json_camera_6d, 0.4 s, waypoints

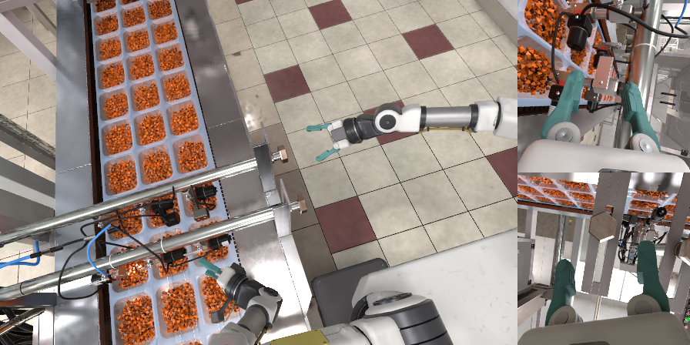R 159 -81 820, -82 27 51, 30 95 -1, 72. L -137 256 791, -80 -29 52, -20 -69 -69, 44. Camera 1888, -10 -39 -91
{"right": {"position": [0.159, -0.081, 0.820], "rotation": [0.490, -0.144, 0.860, 0.304, 0.953, -0.014], "gripper": 0.072}, "left": {"position": [-0.137, 0.256, 0.791], "rotation": [-0.560, 0.662, -0.498, -0.202, -0.692, -0.693], "gripper": 0.044}}

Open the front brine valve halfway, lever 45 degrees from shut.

{"right": {"position": [0.159, -0.081, 0.820], "rotation": [0.490, -0.144, 0.860, 0.303, 0.953, -0.013], "gripper": 0.072}, "left": {"position": [-0.178, 0.242, 0.814], "rotation": [-0.561, 0.662, -0.496, -0.204, -0.692, -0.693], "gripper": 0.044}}
